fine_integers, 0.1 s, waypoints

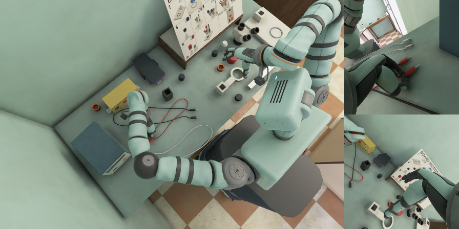R 403 -28 312, 0 0 -100, 100 0 0, 81, tips 13 -10 103, 18 89 104, 3 90 105. L 499 351 -3, -3 33 -94, 100 9 0, 0, tips 15 -29 90, 16 -44 92, 5 -37 62. Base. Camera 307 381 940, 18 -19 -96, -68 -73 1
40328,-2807,31210,-22202,-22210,41,8060,1260,-1034,10330,1784,8898,10428,338,8962,10528,49853,35067,-274,-19448,-21176,-3292,0,1513,-2886,9007,1606,-4383,9172,490,-3657,6238,0,0,0

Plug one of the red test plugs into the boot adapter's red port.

40381,-2732,31201,-22207,-22203,40,8060,1258,-1031,10331,1785,8896,10429,337,8961,10529,49853,35067,1726,-19574,-21090,-3220,20,1513,-3386,8807,1706,-3983,8872,490,-3657,5938,26,-21,-2
